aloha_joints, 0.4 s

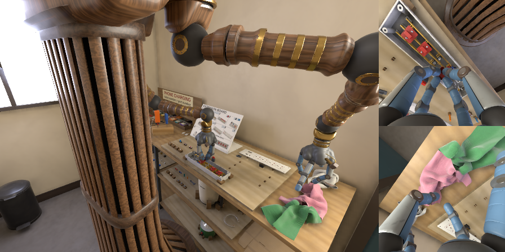R joints 82 89 -128 93 85 -52 -64, 502 -648 132, 0 0 -100, 22 97 0, 23, tips 0 -21 179, 146 0 158, 0 21 179, -142 0 161. L joints 21 43 -102 105 42 -93 79, 416 -102 79, -1 1 -100, -99 15 1, 15, tips 0 15 179, 17 0 179, 0 -19 179, -16 0 179. Torso joints 510. Camera -393 -626 677, 72 58 -37, 63 -78 0
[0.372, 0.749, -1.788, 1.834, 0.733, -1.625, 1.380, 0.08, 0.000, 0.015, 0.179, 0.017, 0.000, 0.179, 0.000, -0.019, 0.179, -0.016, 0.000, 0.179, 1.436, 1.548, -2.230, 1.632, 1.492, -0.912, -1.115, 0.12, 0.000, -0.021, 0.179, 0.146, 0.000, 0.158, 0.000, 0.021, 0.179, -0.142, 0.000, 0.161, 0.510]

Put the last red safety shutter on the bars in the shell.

[0.307, 0.730, -1.774, 1.787, 0.712, -1.592, 1.372, 0.00, 0.000, 0.010, 0.177, 0.011, 0.000, 0.176, 0.000, -0.011, 0.175, -0.010, 0.000, 0.176, 1.436, 1.549, -2.230, 1.634, 1.491, -0.913, -1.113, 0.12, 0.000, -0.022, 0.179, 0.145, 0.000, 0.158, 0.000, 0.021, 0.179, -0.147, 0.000, 0.156, 0.509]
